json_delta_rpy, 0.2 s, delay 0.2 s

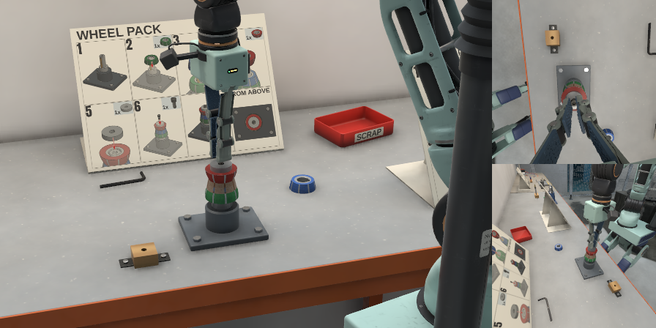R 498 148 163, 0 0 -100, 100 3 0, 11. Camera -646 710 734, 80 -43 -43, -47 -88 -1

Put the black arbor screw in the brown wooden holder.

{"arm": {"rotation": {"roll": -0.3, "pitch": -0.3, "yaw": 24.0}, "grip": 0.00}}
